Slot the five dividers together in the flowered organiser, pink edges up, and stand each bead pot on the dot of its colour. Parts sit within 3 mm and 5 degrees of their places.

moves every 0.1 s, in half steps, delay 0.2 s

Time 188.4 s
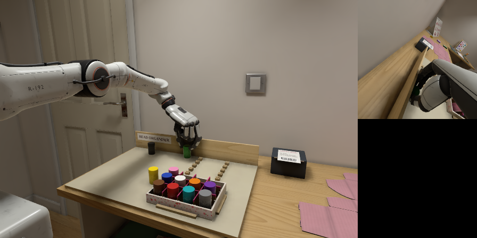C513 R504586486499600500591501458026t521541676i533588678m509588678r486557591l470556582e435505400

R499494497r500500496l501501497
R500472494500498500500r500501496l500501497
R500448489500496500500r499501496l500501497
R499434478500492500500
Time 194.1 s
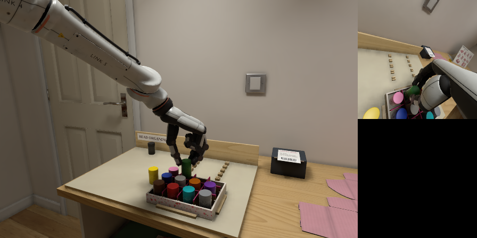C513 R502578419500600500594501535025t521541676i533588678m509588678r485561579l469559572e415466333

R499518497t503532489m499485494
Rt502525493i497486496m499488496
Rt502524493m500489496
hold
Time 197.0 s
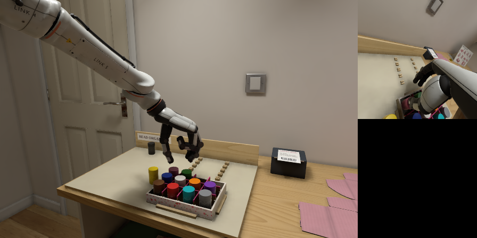C513 R494577435500600500595500530047t521532677i534600678m509601678r486557593l469555584e416468341

R454498588502508501500
R453498585502508501500
R452498587502508501500
R454498590502508501500
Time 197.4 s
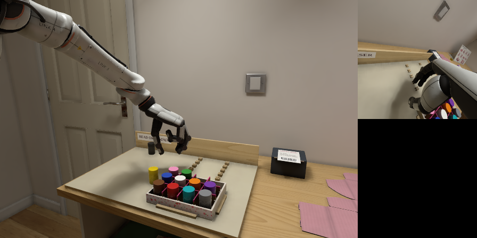C513 R484577454500600500597500523047t521532676i534600678m509601678r486557594l470555584e417473355

R455500586500506500500
R454498588500506500500
R454498588502508501500
R456498584502508501500
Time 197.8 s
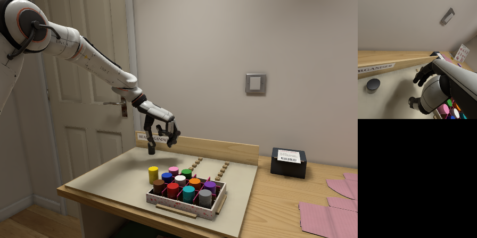C513 R473577474500600499599500517047t521532676i534600678m509601678r486557594l470555584e416482370

R456500582502508501500
R462502572502506501500
R473506552502504501500
R485506531
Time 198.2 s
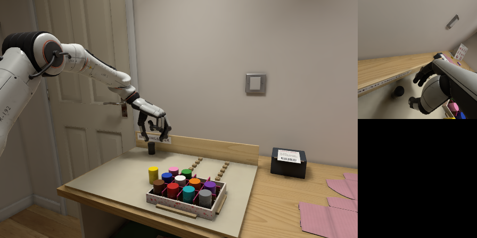C513 R463577493500600499599500511047t521532676i534600678m509601678r486557594l470555584e413496385

hold
R500498500
hold
hold
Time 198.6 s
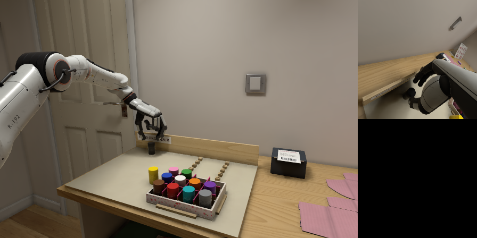C513 R460578499500600499600500509047t521532676i534600678m509601678r486557594l470555584e413500389

hold
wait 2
R501514498t500504500i500493500m500495500
R501530498
R501534498t500504500i500493500m500495500
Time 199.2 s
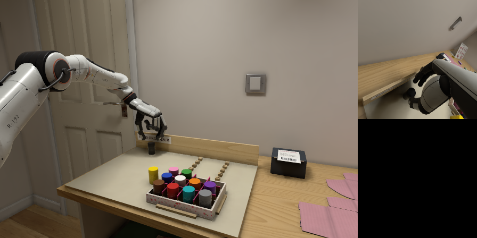C513 R460579499500600500600500510046t521533676i534600678m509600678r486557594l470555584e413500389

R501526498t500504500i500493500m500495500
R501514498t500504500i500493500m500495500
Rt500504500i500493500m500495500
Rt500499500i500498499m500495500
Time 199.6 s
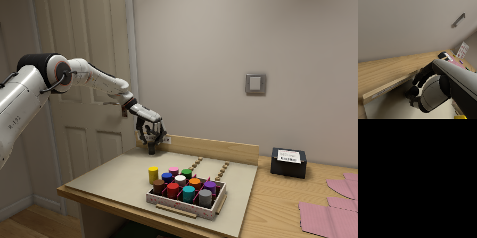C513 R460586499500600500600500509032t521538677i534590679m509593678r486557594l470555584e413502390

Rm500495500
Rt500502499i499497499m500499499
Rt501516496i499491498m500496497r500500498l501501499
Rt502526493i498487496m500491495r500500496l501501496
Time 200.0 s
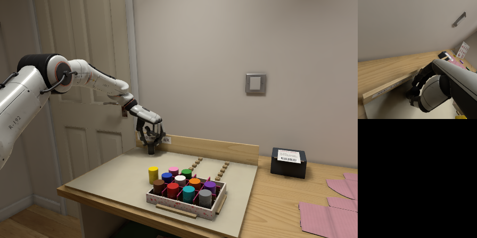C513 R460586499500600500600500510029t521537677i534587678m509588678r486557594l470555584e413502390

Rt503527493i498487496m500490496r500500496
Ri497486496m499489496r500500496l501501496
Rr500500496l501501497
R501494496t503526492i497485495m499488495r500500496l500501497
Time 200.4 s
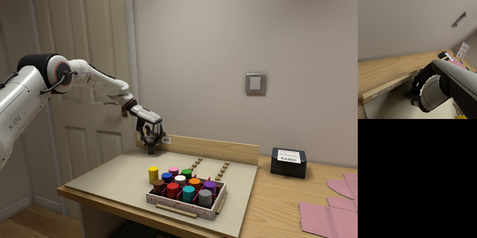C513 R460586499500600500600500510025t521541676i534586678m509588677r486557590l470556581e413502390

R503472492t504527492i497484494r499501496l500500497
R507448486m500488495r499501496l500501497
R520432467500498500500t504530491i497483494m500487495r500501496l500501497
R534434444500496500500t504531490r500501497l500501497
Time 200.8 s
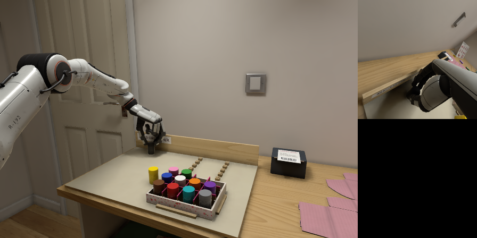C513 R461582498500600500600500510025t521541676i534585678m508588677r486558584l470557576e413499388

R545444425500494500500t505534488i497482493m499485493r500502497l500501498
R551460416500492500500l500501498
R555476411500494500500r499502499
R555482409500494500500i496482493m500485494r499502499
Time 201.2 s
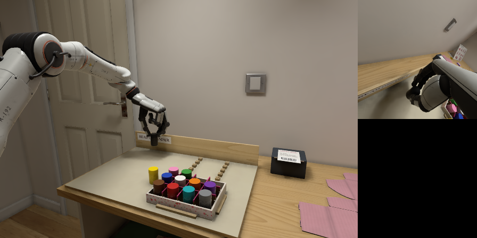C513 R468570486500600500599500513024t521541676i535585678m508588677r486559580l469559573e415485374

R553490410498492499500
R553494410498492499500
R553496410500494500500
R555496409500494500500
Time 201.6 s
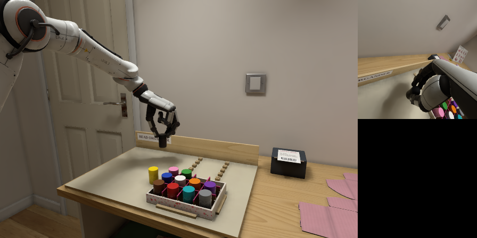C513 R481567467500600501598500519024t521541676i535585678m509588678r485561579l469559572e417475358

R553498410498492499500
R553500410498492499500
R555498411498494499500
R555496409498494499500
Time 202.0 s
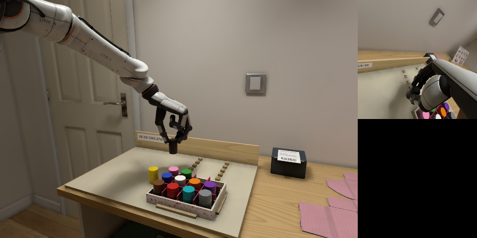C513 R493567447500600501597500525024t521541676i535585678m509588678r485561579l469559572e417469345

R553498410500494500500
R553500410500494500500
R551506414498494499500
R546516423499494497500i496481493
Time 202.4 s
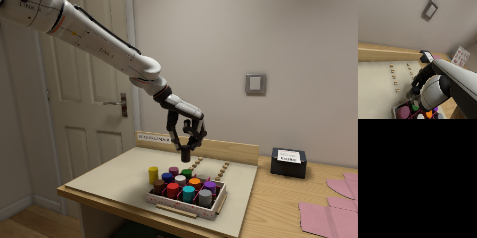C513 R505567428500600501595500530024t521541676i535585678m509588678r485561579l469559572e416466334

R529536449501496498500
R512552477
R502558494498500499500
R500552500
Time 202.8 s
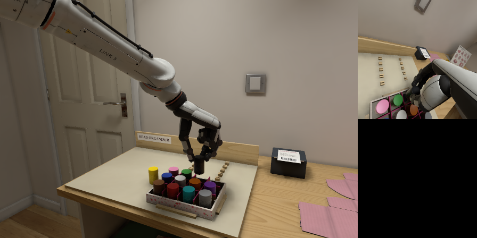C513 R513573414500600501594500534024t521541676i535585678m509588678r485561579l469559572e417466332

R498542499
R498528499
R498512499
hold
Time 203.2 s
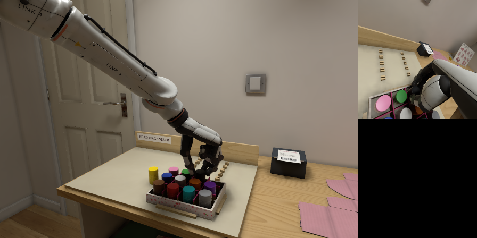C513 R513583414500600500594500534024t521541676i535585678m509588678r485561579l469559572e420467335

hold
hold
Rt506533489i496480493m499485494
hold
hold
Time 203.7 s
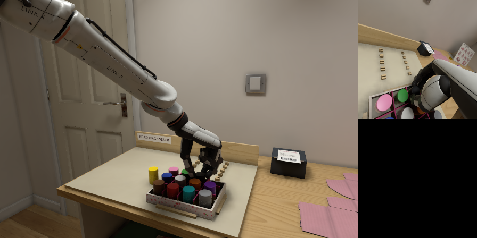C513 R513584414500600500594500534024t521541676i535585678m509588678r485561579l469559572e420467335

R500500500t502517495i497490496m500493497
Rt499500500i499500500m501500500
R500502500t500499500i500501500m500501500
Rt500499500i500502500m500502500
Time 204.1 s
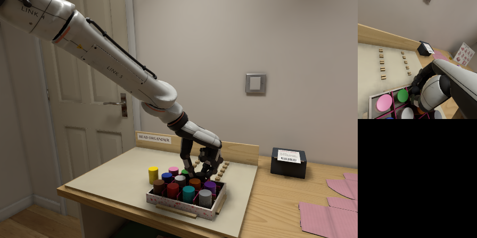C513 R513584414500600500594500534026t521539676i534585678m509588678r485561579l469559572e420467336

R500500500t500499500i500502500m500502500
Rt500498500i500503500m500503500
Rt501495500i500510500m500507500r500498505l501498505
Ri500508500m500505500
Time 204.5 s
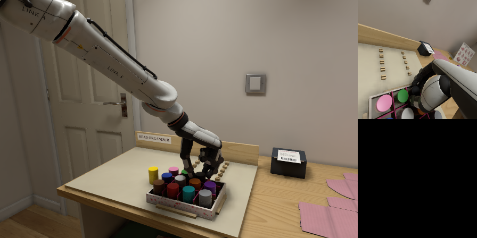C513 R514584415500600500594500534031t521538676i535588678m509591678r485561579l469559572e421468336

Rt501496500i499505500r501496506l501497508
R498496499t500496500i499503500m500502500r500498507l500499505
R498480499t500494500i499504499m500504500r500499506l500500504
R494462500t500497500r500501505l501500502
